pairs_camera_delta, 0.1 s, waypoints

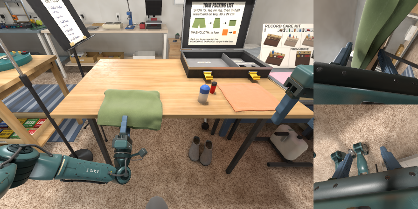R 320 37 313, -1 79 61, 98 12 -13, 68. L -132 75 600, 1 -89 45, 1 45 89, 62. Base. Head 0 38. Camera 1187, 0 -79 -62

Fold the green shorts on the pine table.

R: position x=+0 y=+0 z=-1 rotation rx=+0.0 ry=+0.4 rz=+0.4 | L: position x=+0 y=+1 z=-15 rotation rx=-3.3 ry=+0.2 rz=-0.2 | base forward=-1 left=-1 turn_left=+0.0 | head pan=+1.0 tilt=-0.4
